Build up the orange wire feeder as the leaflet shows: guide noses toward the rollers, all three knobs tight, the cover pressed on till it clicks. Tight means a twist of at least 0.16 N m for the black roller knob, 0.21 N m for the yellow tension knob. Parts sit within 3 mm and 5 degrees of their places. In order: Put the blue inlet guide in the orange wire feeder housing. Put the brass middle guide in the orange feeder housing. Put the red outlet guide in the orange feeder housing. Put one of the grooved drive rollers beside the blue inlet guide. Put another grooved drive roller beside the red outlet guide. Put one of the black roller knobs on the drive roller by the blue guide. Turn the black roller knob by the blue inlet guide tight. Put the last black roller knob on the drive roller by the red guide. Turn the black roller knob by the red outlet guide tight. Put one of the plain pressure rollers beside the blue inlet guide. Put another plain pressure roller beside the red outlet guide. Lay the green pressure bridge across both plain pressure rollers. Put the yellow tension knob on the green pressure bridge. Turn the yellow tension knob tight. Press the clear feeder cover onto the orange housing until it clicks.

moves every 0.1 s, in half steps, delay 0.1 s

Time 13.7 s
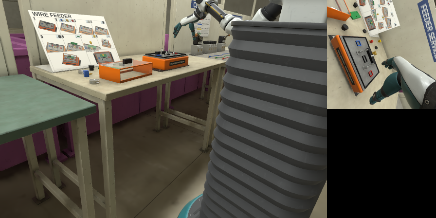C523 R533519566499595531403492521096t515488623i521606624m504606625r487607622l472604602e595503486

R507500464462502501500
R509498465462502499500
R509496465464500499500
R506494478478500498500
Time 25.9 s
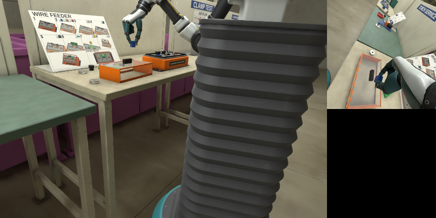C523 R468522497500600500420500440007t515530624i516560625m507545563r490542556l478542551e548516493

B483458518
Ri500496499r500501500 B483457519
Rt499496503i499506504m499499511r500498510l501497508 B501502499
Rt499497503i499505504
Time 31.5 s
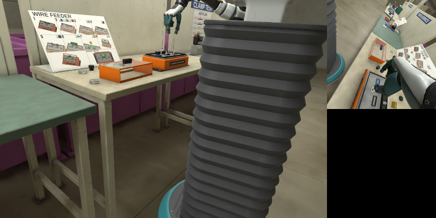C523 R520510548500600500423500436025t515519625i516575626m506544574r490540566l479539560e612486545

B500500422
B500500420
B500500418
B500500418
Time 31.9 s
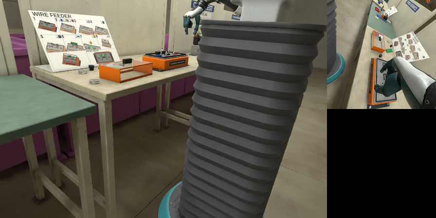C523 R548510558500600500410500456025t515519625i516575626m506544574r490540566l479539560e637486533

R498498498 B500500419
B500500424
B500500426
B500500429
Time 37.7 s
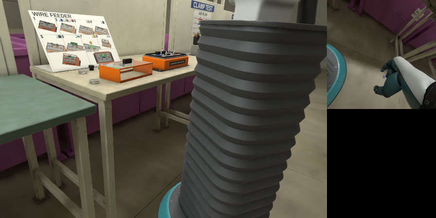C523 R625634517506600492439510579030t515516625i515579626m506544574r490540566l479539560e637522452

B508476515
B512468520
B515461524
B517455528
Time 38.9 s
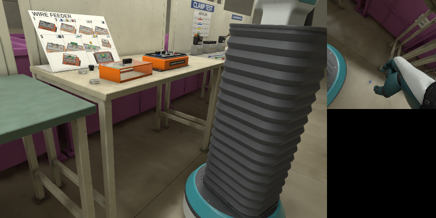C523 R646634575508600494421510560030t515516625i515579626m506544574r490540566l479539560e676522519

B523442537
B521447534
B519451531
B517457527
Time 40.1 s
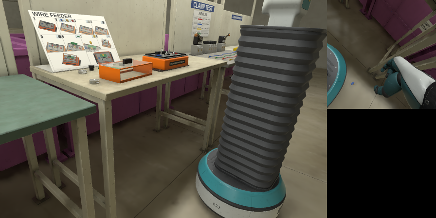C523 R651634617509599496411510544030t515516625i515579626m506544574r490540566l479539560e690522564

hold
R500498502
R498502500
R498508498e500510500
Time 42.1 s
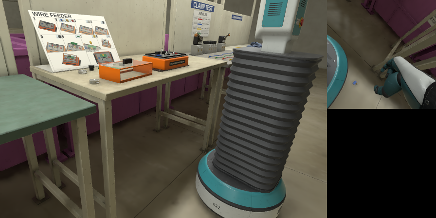C523 R652667617509599496411510544030t515516625i515579626m506544574r490540566l479539560e689555565

R500542500500500500500e500542504
R500542500e502542502
R500538500e504542500
R500540498e502544502
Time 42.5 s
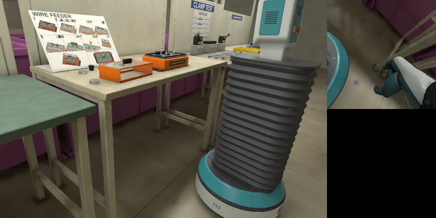C523 R652676617510599495411511544030t515516625i515579626m506544574r490540566l479539560e689564565

R500540498e500542502
R498540500e500542502
R498538500e502542500
R500540498e502542502
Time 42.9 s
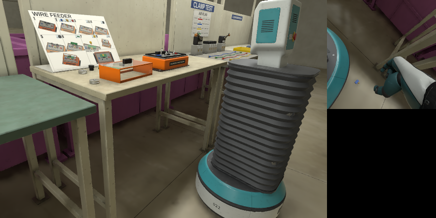C523 R652686617510599495411511544030t515516625i515579626m506544574r490540566l479539560e690573565

R500540498e502542500
R500540500e502544500
R500542500e500546502
R500542498e500544502
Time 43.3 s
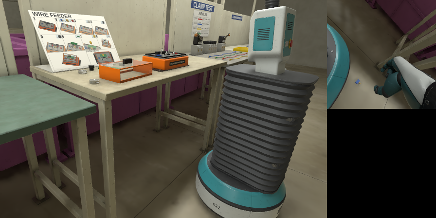C523 R652695616510599495411511544030t515516625i515579626m506544574r490540566l479539560e690582565

R498540498e502544502
R500540498e502544500
R500538500e502544500
R498536500e504542500
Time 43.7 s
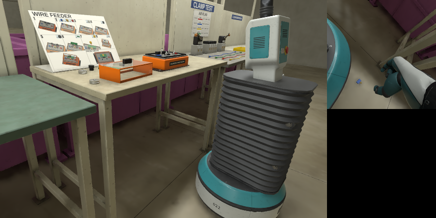C523 R652703616510599495411511544030t515516625i515579626m506544574r490540566l479539560e691591565

R498538500e502544502
R500538500e504544502
R498536502e506544501
R498530500e510542497
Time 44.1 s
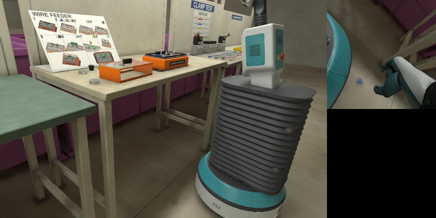C523 R652712617510599495411511544030t515516625i515579626m506544574r490540566l479539560e691600565

R498522500e510534497
R498514502e506522499
Re500512502
R498500502502500502500
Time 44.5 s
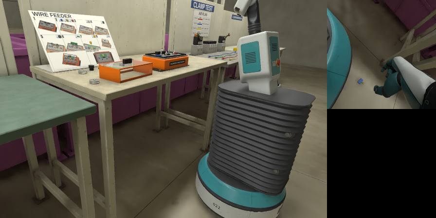C523 R651716617510599495411511544030t515516625i515579626m506544574r490540566l479539560e693605564

hold
hold
hold
R500504496500500498500
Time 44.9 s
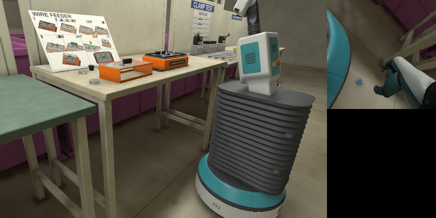C523 R651716618509600496411510544030t515516625i515579626m506544574r490540566l479539560e693605565

R505516494e500516500
R507532493498500498500e504532500
R507548493e504546502
R502554496e497550506
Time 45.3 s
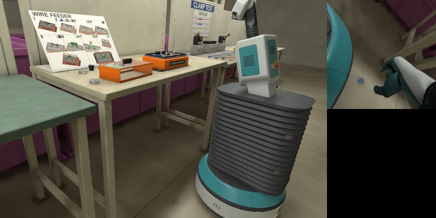C523 R652723616510599495411511544030t515516625i515579626m506544574r490540566l479539560e693611565

R502552498500500500500e497548506
R502544498e502544504
R500538500e504542502
R498534500e506542501
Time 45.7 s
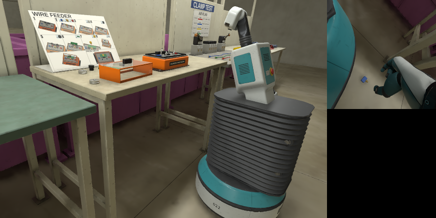C523 R653734616510599494411512544030t515516625i515579626m506544574r490540566l479539560e693620565

R496536504e504544502
R496534504e506542503
R494518505502500502500e512534499
R494502505
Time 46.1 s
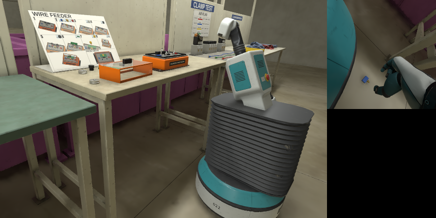C523 R652740617510599495411511544030t515516625i515579626m506544574r490540566l479539560e695629565

R496496504502500502500
hold
hold
hold
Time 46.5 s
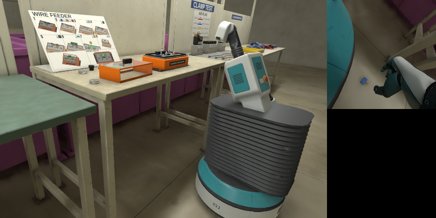C523 R651740618509600496411510544030t515516625i515579626m506544574r490540566l479539560e695629565

R501524494500506498500t500504500i500497500
R501550490498512496500i501496500
R501572488496514496500t501509499i501492499m500500498r500501498l500500498
R501578488496516496500t500503500i500497500m501500500r500501500l501500500
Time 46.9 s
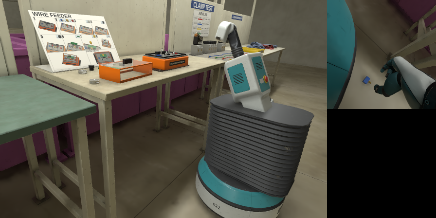C523 R651751616511599493415513551021t515522624i516573625m506544573r490540565l479539559e688633567

R501576486499514494500t500499500m500500501r500500501
R501566488498510496500l500500501
R501552490
R501536494500502498500
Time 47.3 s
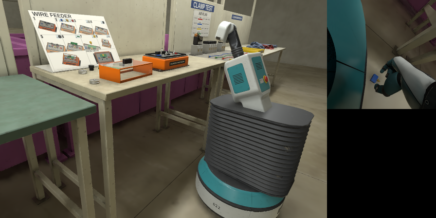C523 R651764614512599491418515556024t515520624i515573626m506544574r490540566l479539560e677639574

R500516496
hold
R502498500
hold
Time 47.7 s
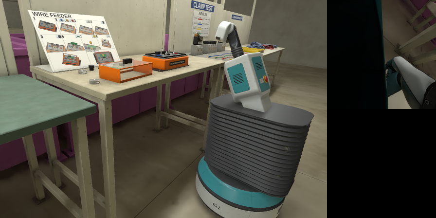C523 R651766613513599491419515556024t515520624i515573626m506544574r490540566l479539560e674640576

hold
R500496498
R500488504504502502500t500504499i500496499
R501472516507504507500t501508499i501492499m500500498r500500498l500501498
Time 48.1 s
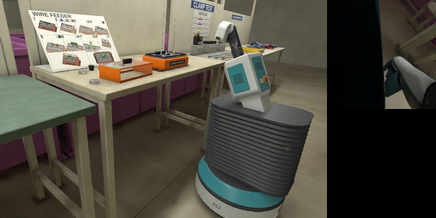C523 R651766614512599492419515557022t515521624i515573625m506544574r490540566l479539560e675640576

R499458532511510509500t500503500i500497500m500500499r500500499l501500500
R496454546515520513500t500506499i500494499m500500498r500500498l500500499
R494460550517528515500t499498501i499503501m500500501r500500501l500500501
R496470550515534513500
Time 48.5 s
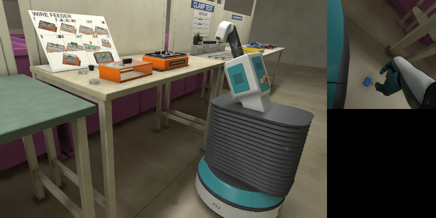C523 R650758623503600501426502567014t515526624i515567625m506543573r490540565l479539559e682637574

R495478540511530511500t500496501
R496484528507522507500i500501500
R498488518506516505500
R501490516506514505500
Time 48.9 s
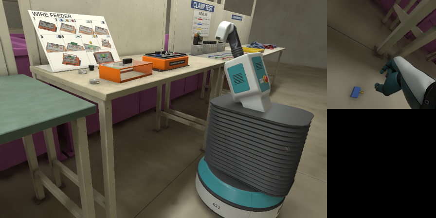C523 R650755630497600507439493579019t515523625i515571626m506543574r490540566l479539560e681637573

R501490516506514505500e503498508
R502488522508518505500e509496513
R505484531509528507500e505498508
R511482533511534509500
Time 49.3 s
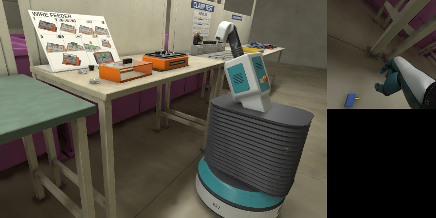C523 R651753635494599513455485588020t515523625i515571626m506543574r490540566l479539560e683637575

R513482535511536509500
R516486529509536507500
R518488526507538507500
R519492518503538506500
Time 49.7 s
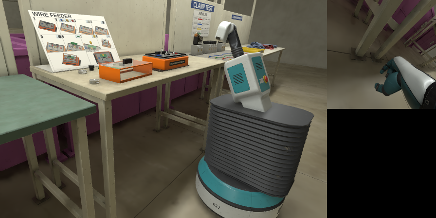C523 R653751641493598520477479595020t515523625i515571626m506543574r490540566l479539560e682637576

R519496514502538504500
R519500508500538504500
R520502502496538504500
R518506496494536503500
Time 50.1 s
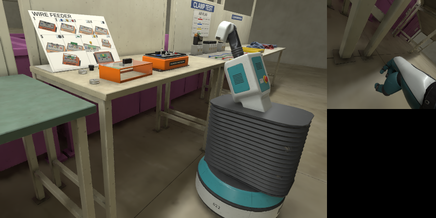C523 R658751643496598521508479598020t515523625i515571626m506543574r490540566l479539560e681638577

R517508491492536503500
R513510485488536503500
R510512481484534503500
R504514476482532502500
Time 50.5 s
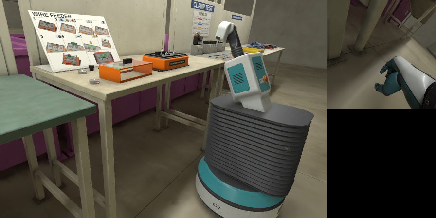C523 R661754640498599514530487595020t515523625i515571626m506543574r490540566l479539560e680638580

R500514472480530502500
R493514469478528504500
R487514465475526506500
R485510469477522506500
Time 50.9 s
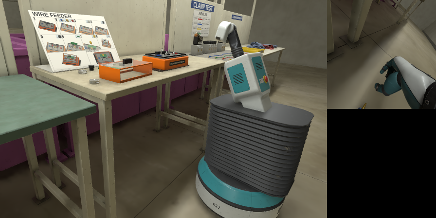C523 R659758632496600497551505586020t515523625i515571626m506543574r490540566l479539560e678639582

R484506475479516506500
R489502485488510505500
R495498494494504501500
hold
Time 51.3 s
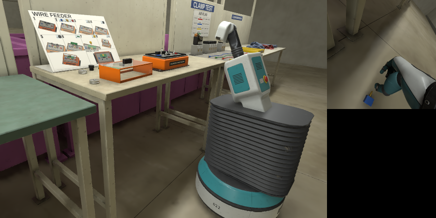C523 R657759629493599490556513582020t515523625i515571626m506543574r490540566l479539560e677639583

hold
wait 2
B500501500
B496509500
B491522500
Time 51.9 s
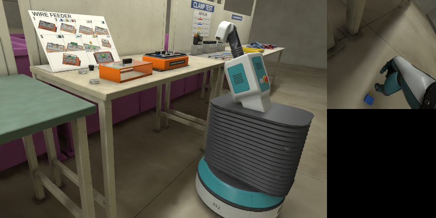C523 R656759628493599489556513582020t515523625i515571626m506543574r490540566l479539560e677639582

R500494498 B487533501
B487534501
B491524500
hold
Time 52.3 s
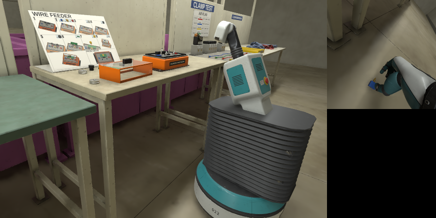C523 R651758615494599490556512582020t515523625i515571626m506543574r490540566l479539560e671639570

hold
hold
hold
hold
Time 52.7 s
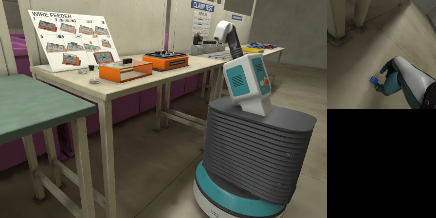C523 R651759615493599489556513582020t515523625i515571626m506543574r490540566l479539560e671639570

hold
hold
R509506489502504498500
R516518479506508499500
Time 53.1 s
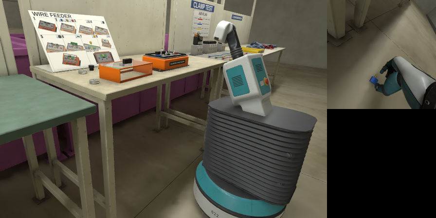C523 R651760615494599490557512582020t515523625i515571626m506543574r490540566l479539560e671639569

R512530483
R503534494
R500532500
R500526500500500498500
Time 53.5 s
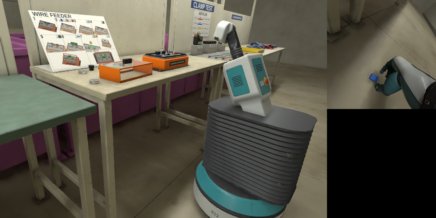C523 R653766612493599492559510580020t515523625i515571626m506543574r490540566l479539560e662642573

R500518500
R498512500
R500508498
R500504500
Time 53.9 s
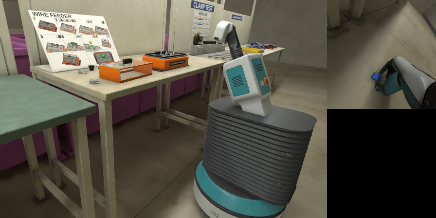C523 R653770612494599492559510580020t515523625i515571626m506543574r490540566l479539560e654642578

hold
R500500496
hold
hold
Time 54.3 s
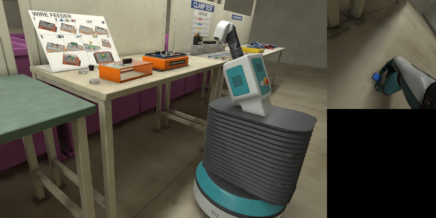C523 R653771613494600493559509580018t515523625i515569625m506543574r490540566l479539560e652642580

R498498496t500506500i500497500
R498496496i500496500
Rt500506500
Rt500505500i500495500
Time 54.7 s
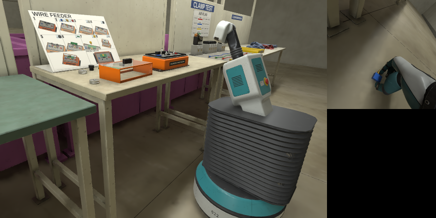C523 R653771613495600493559509580013t515528625i515568626m506543574r490540566l479539560e653643579

Rt500505500i500494500
Rt500505500i500494500
Rt500505500i501492500
Rt500503500i501491499
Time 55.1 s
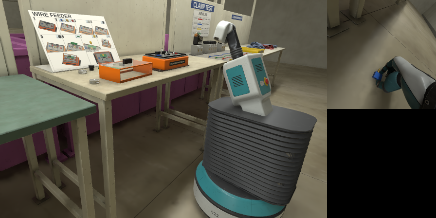C523 R653771613495600493559509580007t515533625i515566627m506543574r490540566l479539560e653642579

Rt500504498i501492497
R499498494t501511496i502486495m500500498r500501498l500500498
Rt502518493i503481493m500500497r500500497l501500497
R500494498t502519493m500500497
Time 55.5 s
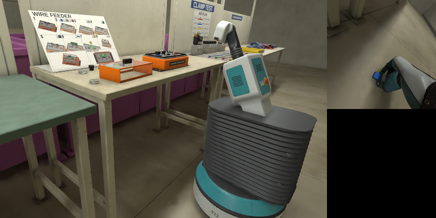C523 R653771612494600492559510580005t515533624i515563625m506544573r490541565l479539558e653643578

R500492500m500500497r500500497l501501497
R502488500t501517494m500500497r500500497
R500486502m500500497r500500497l500500498
R502482500m500500497r500500497l500500498
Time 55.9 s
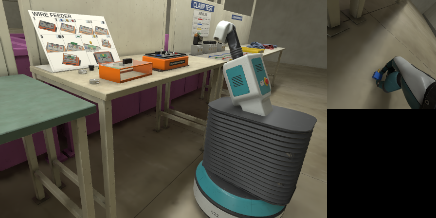C523 R653770612494600492559510580005t515534624i515563625m506544569r491540561l479540555e657642576

R500474502
R502464498m500500497r499501497l500501498
R500456498
R500462498t502517494m500500497l500501498
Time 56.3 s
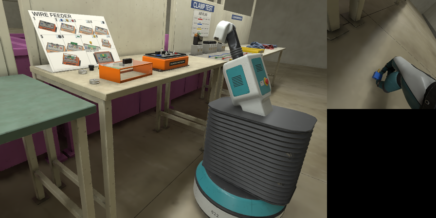C523 R653764612494600492559510580005t515534624i515563625m507544565r490541558l479541553e667641569

R500478500
Rm500501498r500502499l500501499
hold
hold
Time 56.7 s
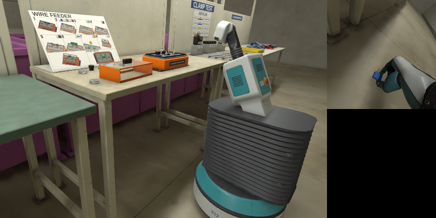C523 R653761612494600492559510580005t515534624i515563625m507545562r490543556l478542551e670640568

hold
R501492506506496503500
R505486516512490503500
R512480527516482505500
R517478536520474506500
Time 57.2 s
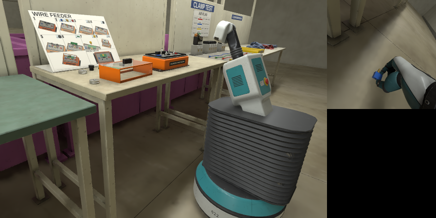C523 R654759616492600498553506585005t515534624i515563625m507545562r490543556l478542551e673639567

R517476536521468508500
R513474533519466508500
R508474527515466509500
R506474523513464509500
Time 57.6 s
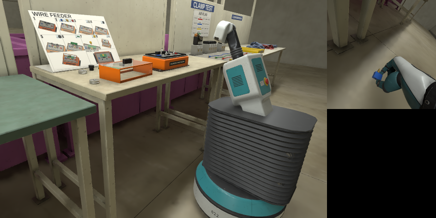C523 R657754623486599508531496595005t515534624i515563625m507545562r490543556l478542551e679636566

R503476514509464507500
R499476512506462505500
R499478508504464504500
R498480504502462504500
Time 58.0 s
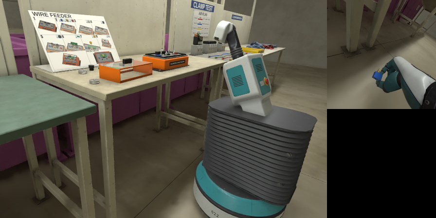C523 R657751626480598509508493599005t515534624i515563625m507545562r490543556l478542551e685633566

R498482498498462502500
R496482498498462500500
R498484496498462498500
R498486496498462498500
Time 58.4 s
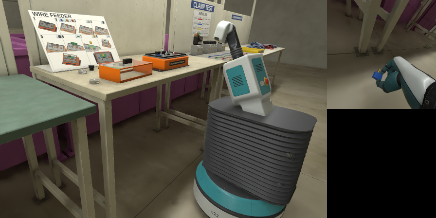C523 R656748625478598501477494597005t515534624i515563625m507545562r490543556l478542551e689631568

R496486498498468498500e514490519
R498488498498476498500e511492517
R498488498498478498500e504496502
R496486498498476498500e501498494
